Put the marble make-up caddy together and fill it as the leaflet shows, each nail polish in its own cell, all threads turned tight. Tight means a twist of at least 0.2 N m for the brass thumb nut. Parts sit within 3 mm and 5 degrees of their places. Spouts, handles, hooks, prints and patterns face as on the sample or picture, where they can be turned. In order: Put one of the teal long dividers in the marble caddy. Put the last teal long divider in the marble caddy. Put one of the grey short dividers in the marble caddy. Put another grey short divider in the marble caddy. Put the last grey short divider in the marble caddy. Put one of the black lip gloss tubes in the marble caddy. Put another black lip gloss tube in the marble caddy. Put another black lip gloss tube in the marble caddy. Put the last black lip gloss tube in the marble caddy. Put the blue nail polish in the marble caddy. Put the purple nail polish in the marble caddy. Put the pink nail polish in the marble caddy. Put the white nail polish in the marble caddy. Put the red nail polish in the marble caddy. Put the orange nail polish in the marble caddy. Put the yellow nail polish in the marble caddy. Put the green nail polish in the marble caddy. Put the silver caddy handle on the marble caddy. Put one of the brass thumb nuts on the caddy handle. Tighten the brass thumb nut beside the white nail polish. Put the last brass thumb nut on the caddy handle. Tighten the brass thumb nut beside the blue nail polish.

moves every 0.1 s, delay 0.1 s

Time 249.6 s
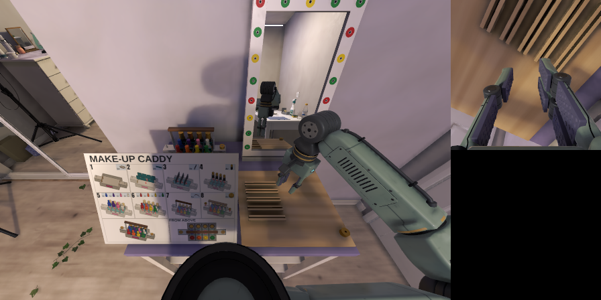C544 R557614324497600497443500582033e591577245

R540504470500480499500e494508461
R540505470501481499500e492508462
R541505469501480499500e490510462
R540505469501480499500e490509465
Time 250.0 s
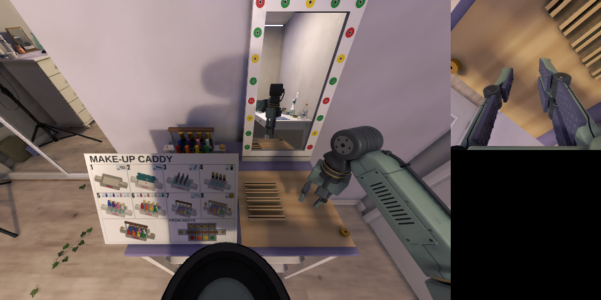C544 R574616312498600498423500563033e589582228

R539504470501480499500e489507468
R538505472501481499500
R536502474501483499500
R526503479500487499500
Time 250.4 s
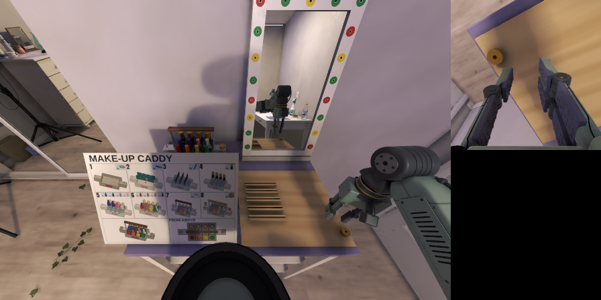C544 R590617299499600500408499540033e584585214

R518502486500491499500e495509491
R509501494500495499500e498508498
R504501498
hold
